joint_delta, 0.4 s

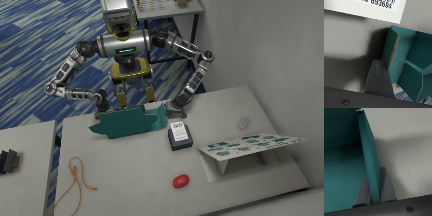R joints 41 54 -63 130 31 -86 69, 408 -197 25, 50 -3 -86, -3 -100 1, 9. L joints 69 56 -81 102 101 -64 37, 432 158 48, -1 -51 -86, -3 -86 51, 0. Torso joints 420. Base. Camera 943 13 979, -52 12 -84, 24 97 0

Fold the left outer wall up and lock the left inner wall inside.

R489495488487472512504498 L500462474489478524526501 B500500500
